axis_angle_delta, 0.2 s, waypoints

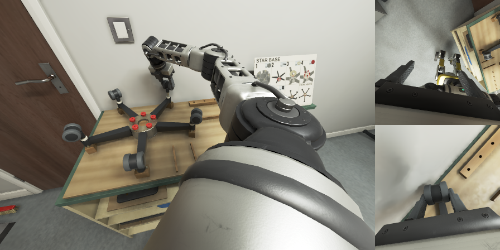R 508 -593 157, 5 -42 -91, -99 -11 -1, 51. L 295 234 484, 0 0 -100, 0 -100 0, 110. Base. Head -60 42. Camera 82 -73 450, 37 -64 -67, -87 -50 0

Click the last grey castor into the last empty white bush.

right position: 0.0 0.0 -0.5; rotation: -0.98 -0.18 0.03 0.1; gripper: 4.1
left position: 0.0 0.0 0.0
base: 0.0 0.0 0.0
head: 0.1 0.0
